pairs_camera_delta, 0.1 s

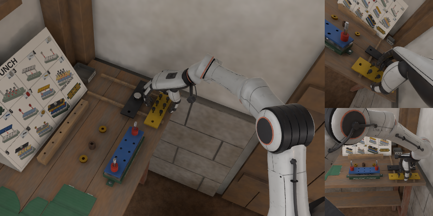R -9 -11 1243, -14 61 78, -92 -37 12, 70, tips 21 21 177, 34 112 178, 9 112 178, -14 57 94, -31 55 85. Base. Camera 997, 12 -61 -78

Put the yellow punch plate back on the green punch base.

position x=-1 y=+4 z=+5 rotation rx=+0.2 ry=+0.0 rz=+0.1 grip=+1 thumb thumb_x=+0 thumb_y=+0 thumb_z=+0 index index_x=+0 index_y=+0 index_z=+0 ring ring_x=+0 ring_y=+0 ring_z=+0 little little_x=+0 little_y=+0 little_z=+0
